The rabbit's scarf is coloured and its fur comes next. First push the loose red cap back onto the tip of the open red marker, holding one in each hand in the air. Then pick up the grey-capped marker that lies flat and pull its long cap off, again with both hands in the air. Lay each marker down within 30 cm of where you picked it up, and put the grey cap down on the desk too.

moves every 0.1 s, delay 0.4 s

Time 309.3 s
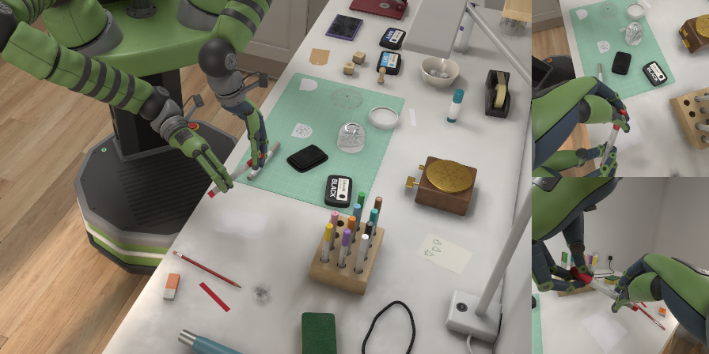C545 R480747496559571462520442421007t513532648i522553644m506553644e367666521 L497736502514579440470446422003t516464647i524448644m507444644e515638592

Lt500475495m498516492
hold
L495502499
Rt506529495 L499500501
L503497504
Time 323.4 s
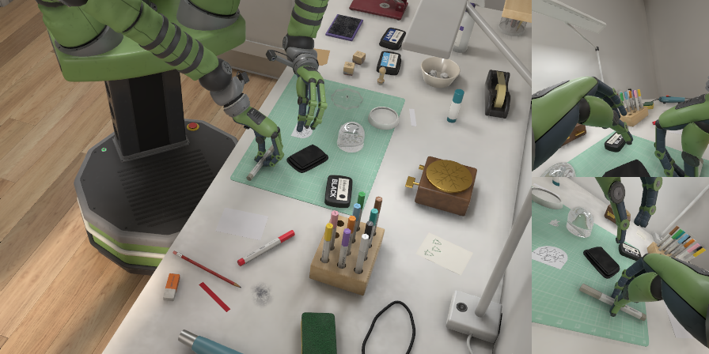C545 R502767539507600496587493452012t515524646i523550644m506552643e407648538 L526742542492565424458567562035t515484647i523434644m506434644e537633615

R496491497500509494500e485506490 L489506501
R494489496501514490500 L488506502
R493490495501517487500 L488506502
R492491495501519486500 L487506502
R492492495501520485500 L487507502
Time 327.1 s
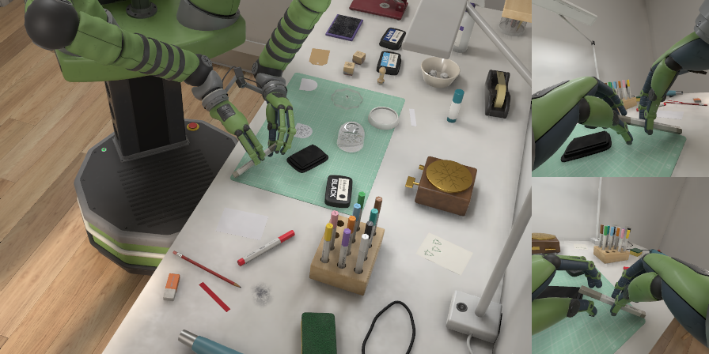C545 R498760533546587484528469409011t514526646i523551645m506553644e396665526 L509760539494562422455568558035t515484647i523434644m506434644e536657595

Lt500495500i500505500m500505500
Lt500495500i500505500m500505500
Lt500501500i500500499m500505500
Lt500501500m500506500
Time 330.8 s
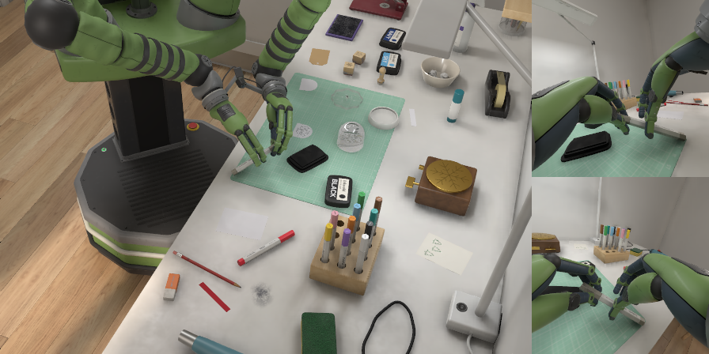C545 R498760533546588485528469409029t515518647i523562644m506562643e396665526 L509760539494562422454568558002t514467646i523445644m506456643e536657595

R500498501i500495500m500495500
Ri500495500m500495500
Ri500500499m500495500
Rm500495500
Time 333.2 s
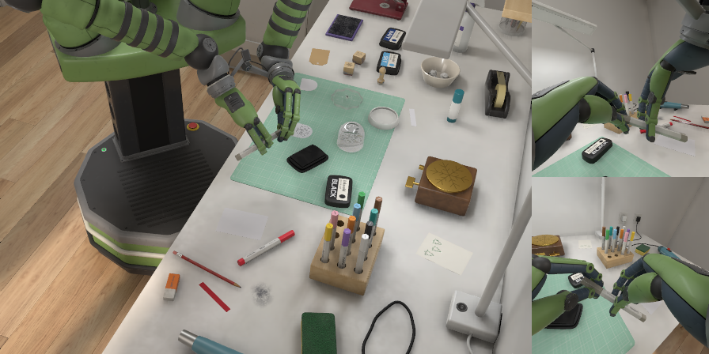C545 R501742525537593506537491408010t515524648i527548644m506549644e386647531 L512740530494562422454568558000t515466647i523446644m507456642e531635606

R496501501 L508495503
R494502500 L511494504
R493503499 L516492505
R492504498i488479488m500491495 L521490507
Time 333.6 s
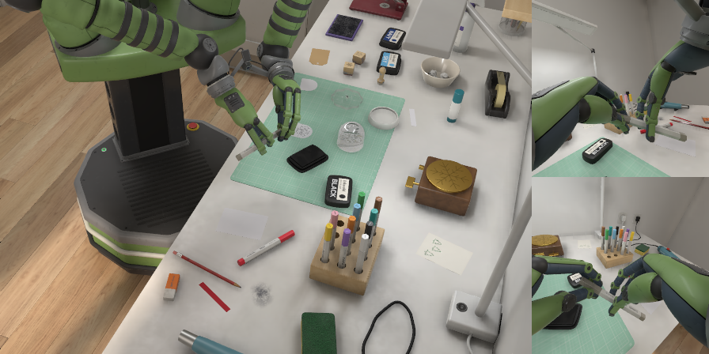C545 R500742524537593505537491408010t517524648i530548644m506549644e386647531 L512739530494562422454568558000t515466647i523447644m506456642e531635606

R494502500 L520490508
R495501500 L519490508t503478497i496517492m500507496
Rt504527498 L514492506t502485498i497514493m500506497
hold
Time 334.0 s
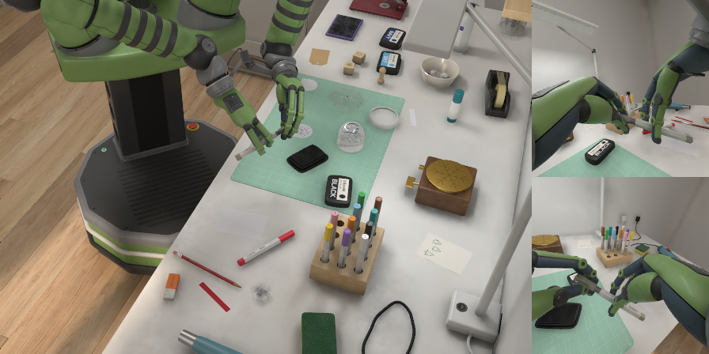C545 R500743524537593506537491408010t517523647i529547644m506549644e385647531 L515738531494562422455568558000t515466647i523447644m506457642e532633609

hold
Lm499506497
Rt506527498m499489494
hold
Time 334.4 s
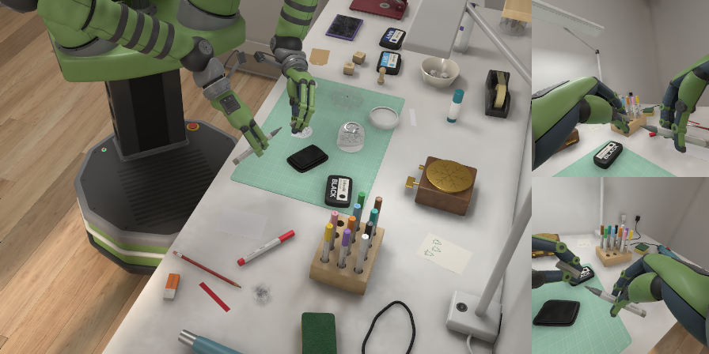C545 R498743524538593506538491408010t513524647i525547644m507550645e384648530 L521735533494562422454568558000t515466647i522446644m506457642e533630614

hold
hold
hold
R498499500
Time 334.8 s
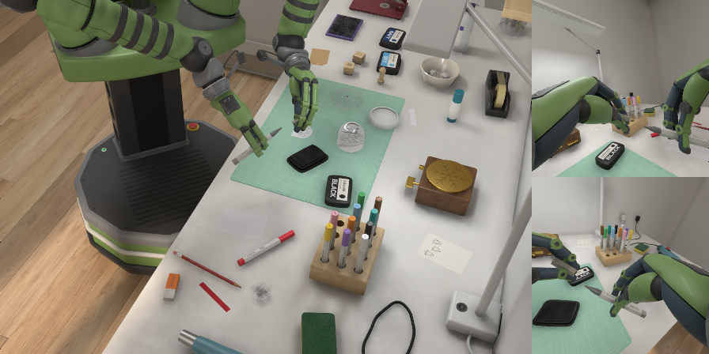C545 R498743524538593506538490408010t514524647i525548644m507550644e384648530 L522735533494562422454568558000t515466647i523446644m506457642e534630615

hold
hold
Rt506528498
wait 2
R502503505499495505500t506524499i494481489m499491495 L506498501t501487498i498513494m500505497
R505508509497490511500t506521499i494482490 L513497501t501489499i498512495
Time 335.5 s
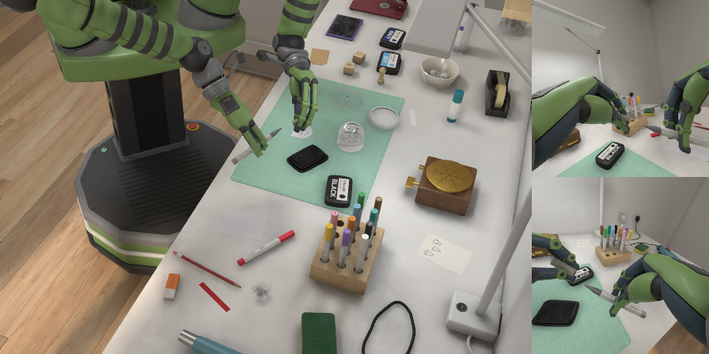C545 R498743524538593506538490408010t515524647i525548644m507550644e384647530 L522735533494562422454568558000t515466647i523446644m505457642e534630615

R507512513496485516500t506519500m499492496 L520496502t501490499m500504498
R508514515495483518500t506519500i491485492 L522496502t501490499i498511495
R508514515495483518500t505518500i494485492m499493496e529497509 L523496502t501491499
R508514515495483518500m500495497 L523496501
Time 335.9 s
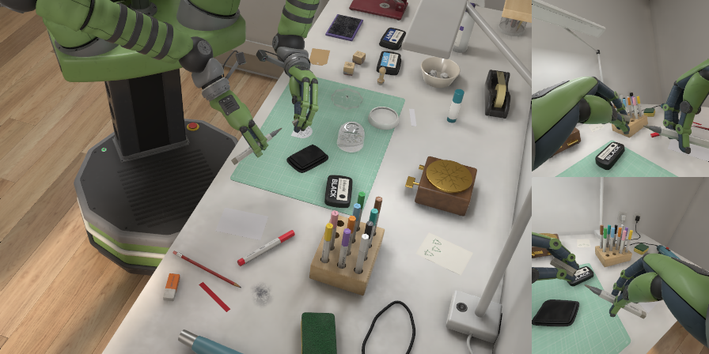C545 R498744524537593506538491408010t515523647i527547644m507550644e384647530 L522735533494562422454568558000t515467647i523446644m506456642e534630615

R508515515495483518500t503517500i496485493m500496498 L523496501t501491499i498510496m500503498
R508515515495483518500i496486493m500497498 L522496501
R508515515495483518500 L523495502t501491499
R508515515495483518500t501516500 L521495502t501492500
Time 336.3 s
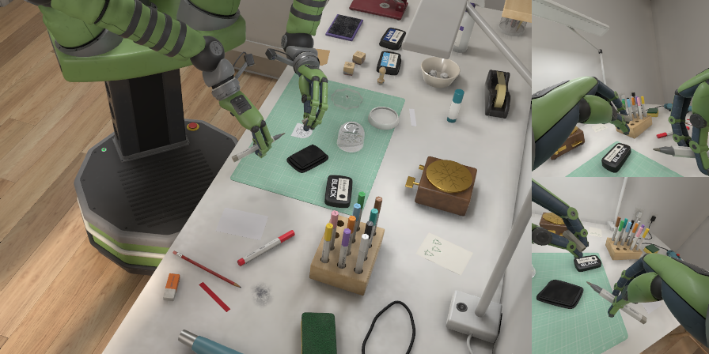C545 R499748528519598506554494416011t517522647i524548644m506547644e392645534 L528734534494562422454568558001t515467647i523446644m506456642e535629618

R508516516495482518500 L516496501
R508517516495482518500i498486493
R507521514495484516500
R505527513496487514500t501515500m500497499
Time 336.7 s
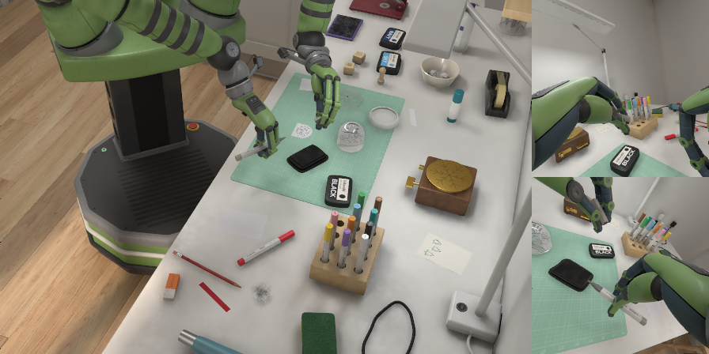C545 R501753532500600502568501427011t518523647i522549644m507548643e402645537 L536733534494562422454568558002t515468646i523446644m506456642e537628621

R503528509497491509500
R501526505
R500518502e507515497
hold
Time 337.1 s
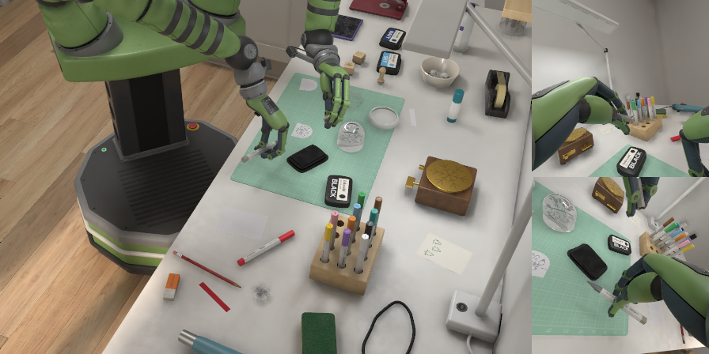C545 R502758536481598494580512441011t517522647i523548644m507548643e412648540 L540733534494562422454568558002t515467647i523446644m506456642e538628623

hold
hold
hold
hold
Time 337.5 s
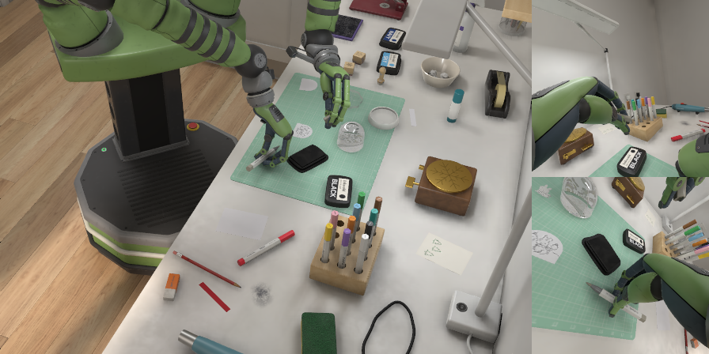C545 R503766538474596490583517447011t516523647i523548644m507549644e418653541 L540733534494562422454568558002t515467647i523446644m506456642e538628623

hold
Rt501513500i497490495
Rt501505500i499496498m500499499
Rt500499500i500501500m500501500
Rt501499500
Rt501499500i500502500m500502500
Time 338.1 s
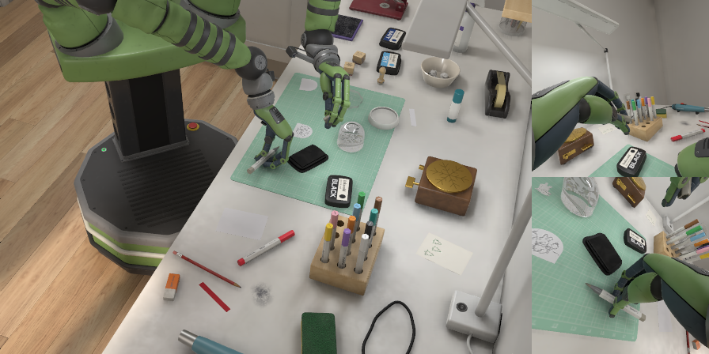C545 R503767538474596490583516447011t516522647i523547644m507549644e418654541 L540733534494562422454568558002t515467647i523446644m506456642e538628623

Rt501499500i500503500m500503500
Rt501496500i500507500m500506500
Rt500495500i501514501m500510500
Ri501516501
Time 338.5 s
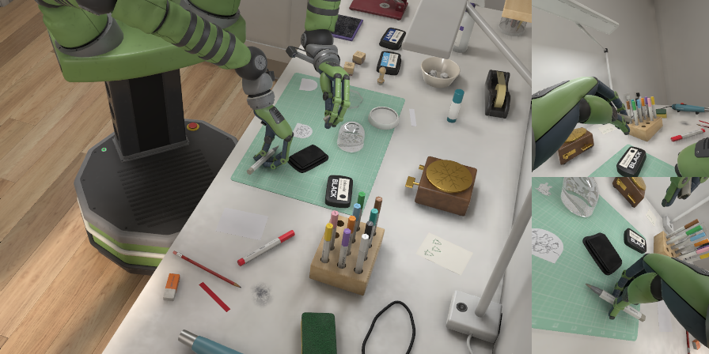C545 R503767538474596490583516447015t515519647i523548643m507550644e418654541 L540733534494562422454568558002t515467647i523446644m506456642e538628623

Rt499499500i501515502m499505500
Rt499502500i500512503
Rt500504500i500510503
Rt500505499i501510503
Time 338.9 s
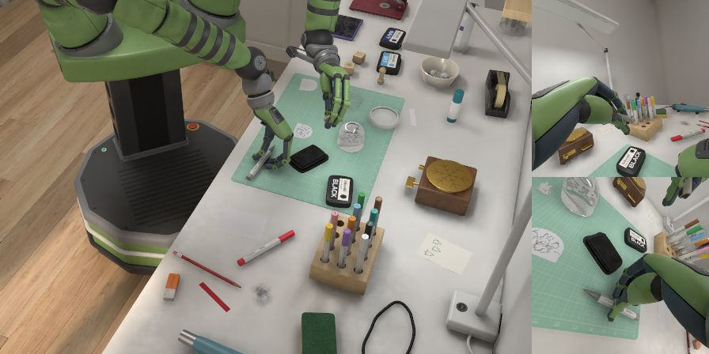C545 R503767538474596490583516447027t516515647i523554642m507558644e418654541 L540733534494562422454568558002t515467647i523446644m506456642e538628623

Rt500505499i501510503
Rt500503500i502509504
Ri502509504
hold
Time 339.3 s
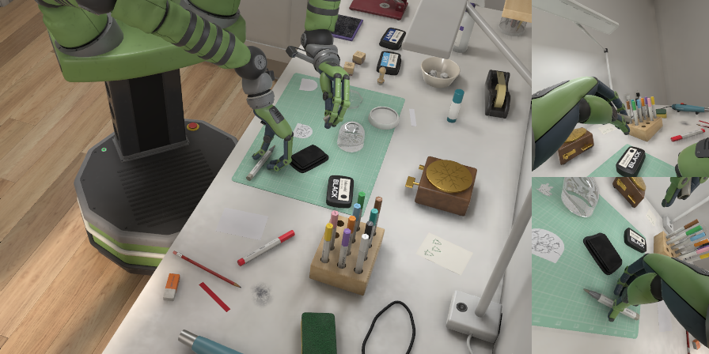C545 R503767538474596490583516447029t515517647i522560642m506561644e417654541 L540733534494562422454568558002t515467647i523446644m506456642e538628623

hold
R499501500i502510504
R499497500
R498491500
R495478499500501499500
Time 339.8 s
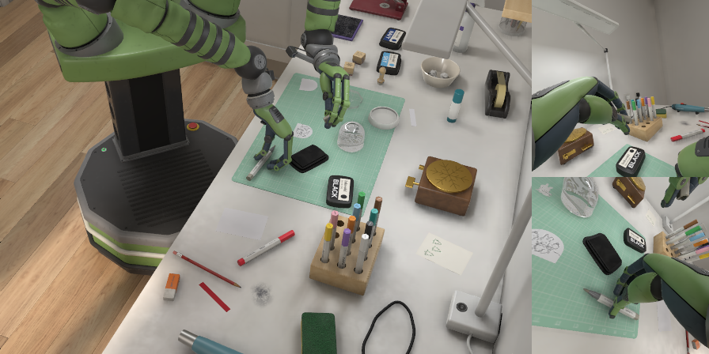C545 R503767538475596490583516447025t515521647i523560643m506561644e417654541 L540733534494562422454568558002t515467647i523446644m506456642e538628623

R490466496499502498500 L498499500
R474461489496504493500i500497499 L493501495502501494500
R456463480493507488500i499492497e449462496 L486504489504503487500e489500483
R441469473491509483500i499492497e435463493 L481508483505505481500e484501477
R434472469491510481500e428469492 L478509480506505478500
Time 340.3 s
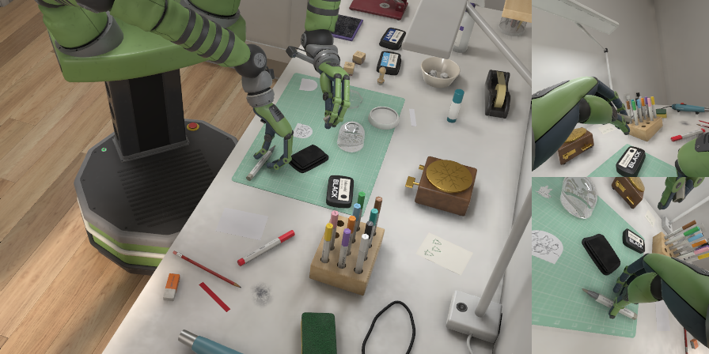C545 R503765538475596490583516447030t515521647i524569647m506561644e417653541 L540733534494562422454568558002t515467647i523446644m506456642e538628623

R432474469490510481500e426474494 L477510479507505477500
R432474470490510481500e425480496 L477510479507505476500
R432475470490511481500e425485498 L477510479507506476500
R432475469490511480500e425489501 L477511479507506476500
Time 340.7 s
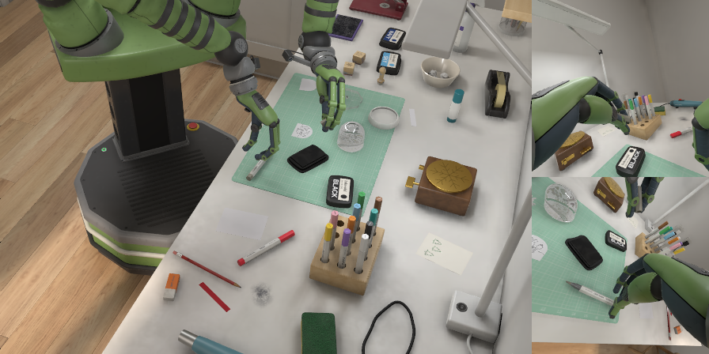C545 R493754532484598486581505441027t515521647i524563644m506561644e404642540 L537734532498565424462570561002t515467647i523446644m506456642e535628620

R432475469490511480500e426492504 L477511479507506477500
R432476469490510480500e427495507 L477511479507506477500
R433476470490510481500e429497510 L477511480507506477500
R435477471490510481500 L477511480507506477500
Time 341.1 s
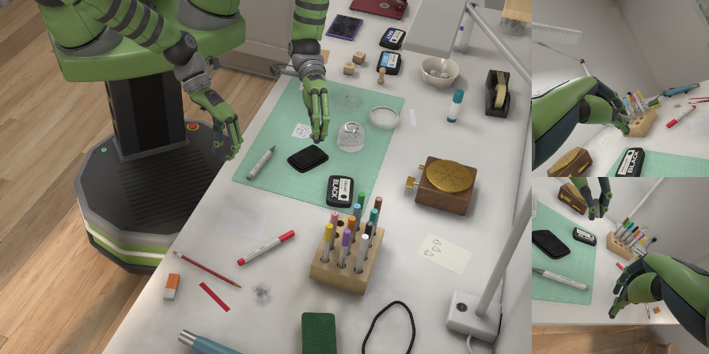C545 R474746521502597477573483434026t515521647i524561644m506561644e381634538 L532738525511570429483571568002t515467647i523446644m506456642e529628612

R451482479492508486500 L477511479507505477500
L477511479507505477500
R488495495 L478512479507505477500
L478512480507506477500
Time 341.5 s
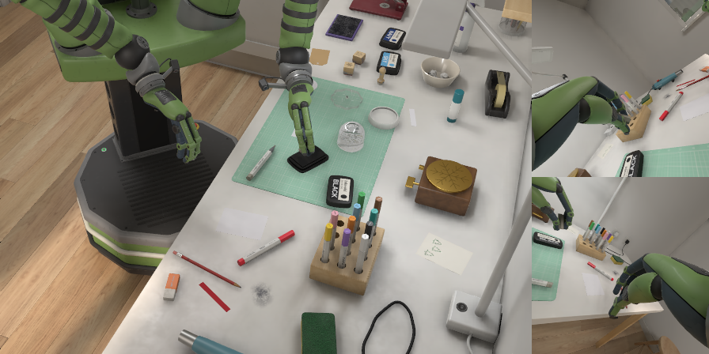C545 R455738510519592466559461429026t515521647i524561644m506561644e358632539 L526742519524571434505567574002t515467647i523446644m506456642e522629604

L478514480507506477500
L478517481507506477500
L480525483506505480500
L484535486505504483500
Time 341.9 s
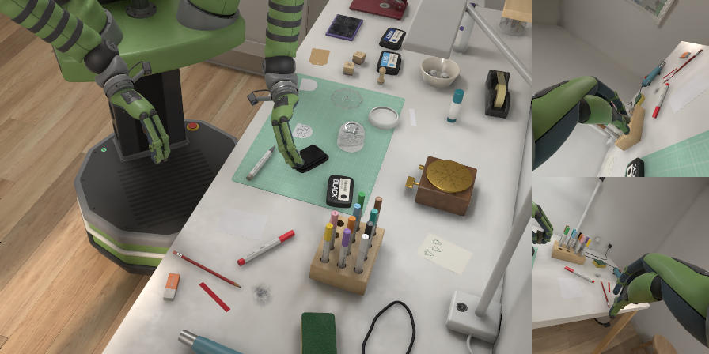C545 R443734504528587459548450428026t515521647i524561644m506561644e346632542 L520745512537569438524557578002t515467647i523446644m506456642e512631597

L490541491
L494543496
L498538499
L499530501500500499500
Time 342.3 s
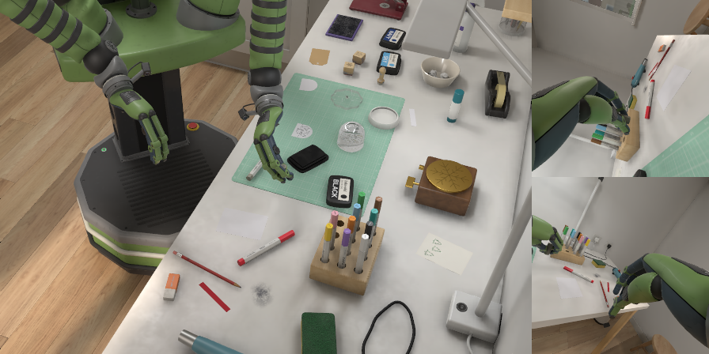C545 R443734504528587458548450428026t515521647i524561644m506561644e346632542 L514750506549564441541543580002t515467647i523446644m506456642e502634589

L500520501
hold
hold
hold
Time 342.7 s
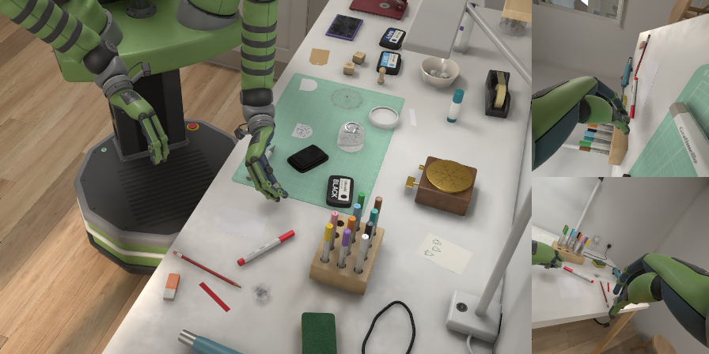C545 R443734504528587458548450428026t515521647i524561644m506561644e346632542 L512763503554561442547536581002t515467647i523446644m506456642e497645581

hold
hold
hold
R501499501 L501500502
